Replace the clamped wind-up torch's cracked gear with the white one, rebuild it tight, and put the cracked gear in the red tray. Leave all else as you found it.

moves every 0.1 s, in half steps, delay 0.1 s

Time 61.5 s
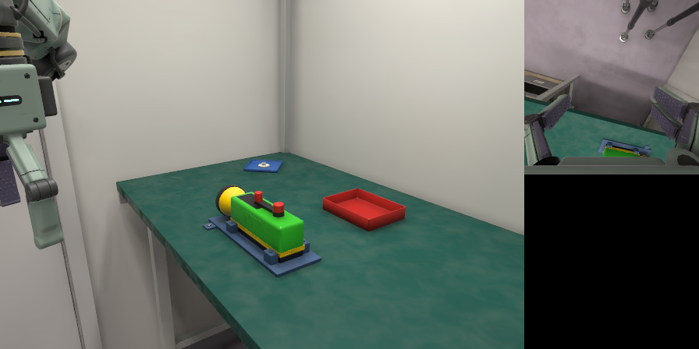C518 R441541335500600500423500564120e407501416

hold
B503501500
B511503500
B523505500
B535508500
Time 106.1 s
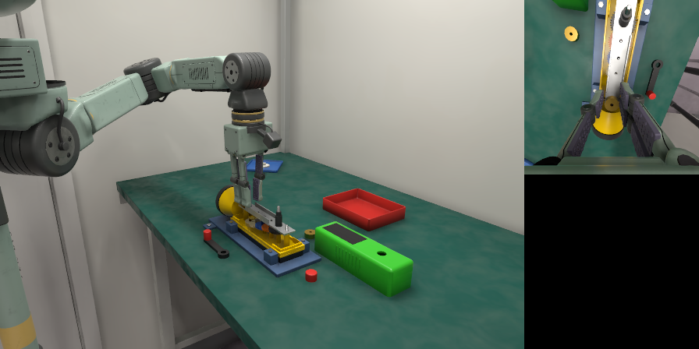C518 R492573437500600500423500436026e427520500

R464500538
R476500535
R498500517
R517500493
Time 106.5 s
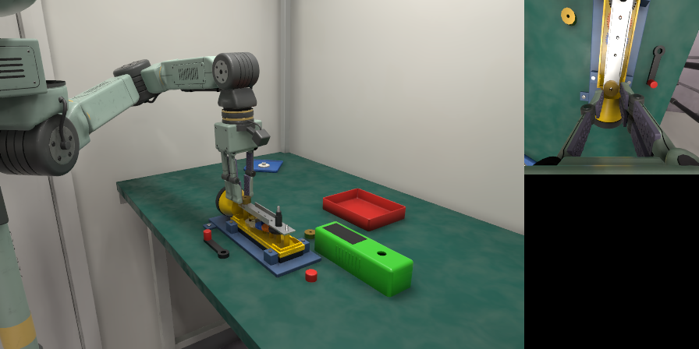C518 R487573443501600500423501436026e420521503

R519502474
R516502477
R505502489500496500487
R500500500500494500500
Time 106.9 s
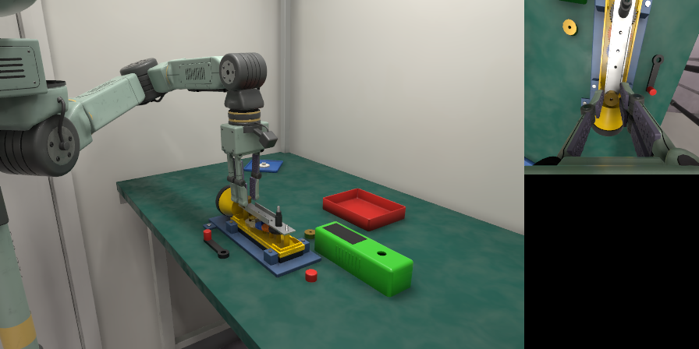C518 R490573439500600500423500436026e425520501

R499500502500492500500
R500498500500492500500
R500494500500494500500
hold
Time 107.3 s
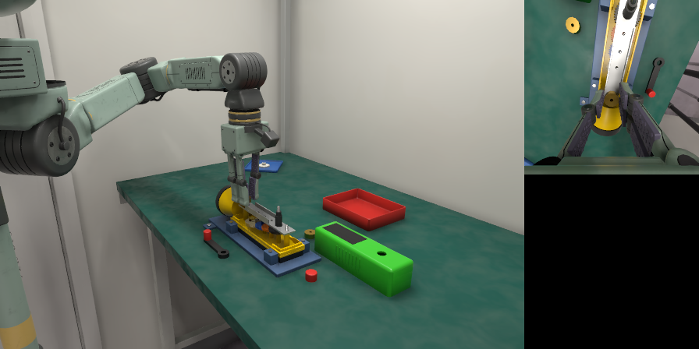C518 R490573439500600500427500432024e425520501

hold
hold
R500474500
R500448500
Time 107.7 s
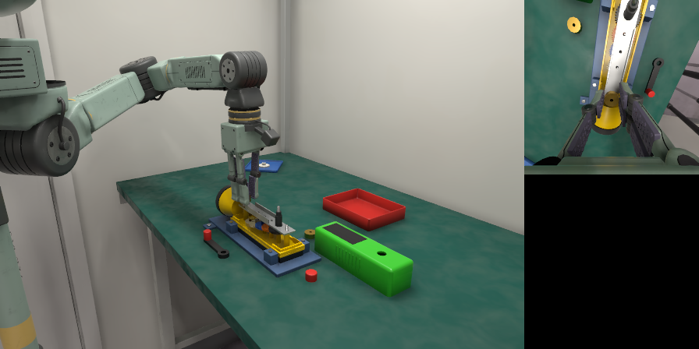C518 R490572439500600500427500431023e425519501

R502436501
R507442503
R524482509500504500500
R541526515500508500500
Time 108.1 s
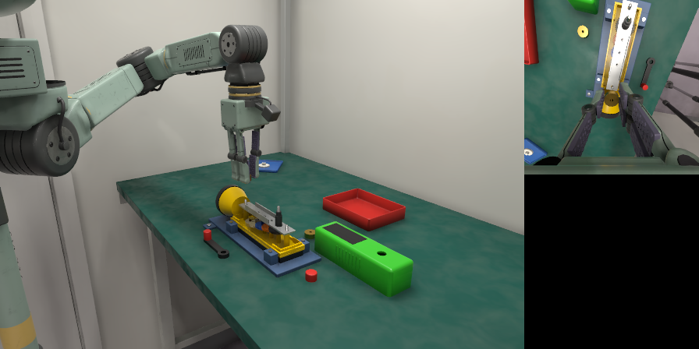C518 R491560440500600500427500431023e424514500

R556566522500514500500
R563582526501520498500
R564590524501522498500
R562588523501518498500
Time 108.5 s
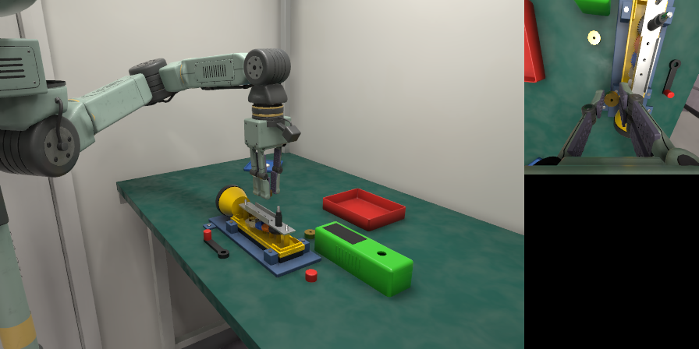C518 R505576445500600500419500442023e433523499

R549572519501512498500
R530552512
R513532506
R504518502501500498512
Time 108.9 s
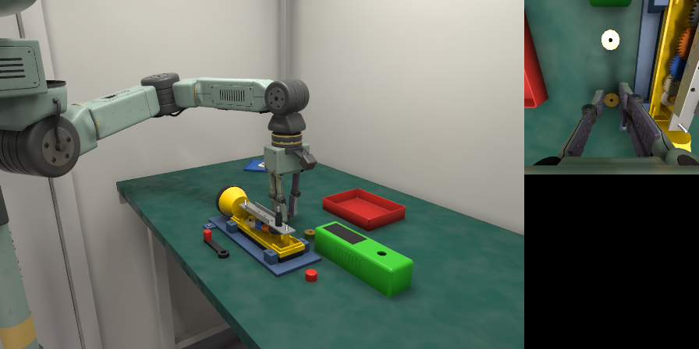C518 R512588448500600500416500446023e437529498

R500508500
R500502500500500500500
hold
hold
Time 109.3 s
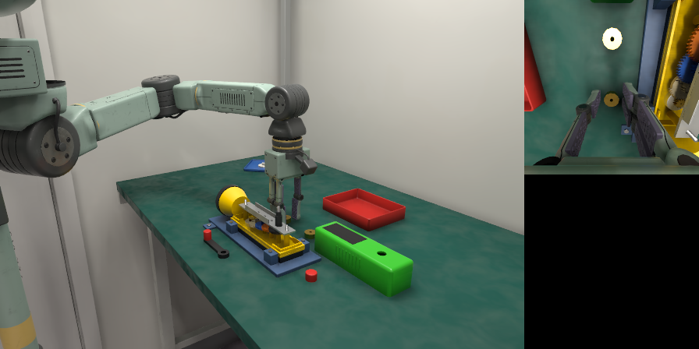C518 R512589448500600500416500446036e437529498

hold
R497468496500500500503
R493436488e499476497
R481416466
R468416442
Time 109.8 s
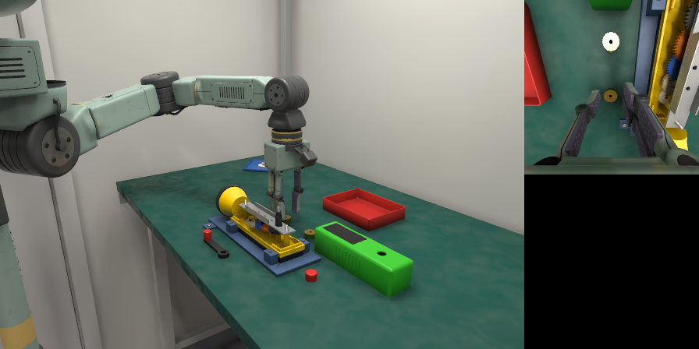C518 R511583447501600500416500446039e436527498

R458430422
R454452411
R460494425
R472528447
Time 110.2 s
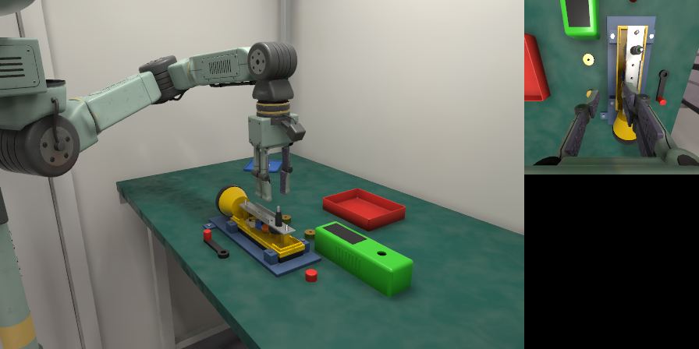C518 R503568432501600500416501446039e439518495

R484542473
R494538488497500501477
R500524500
R500512500
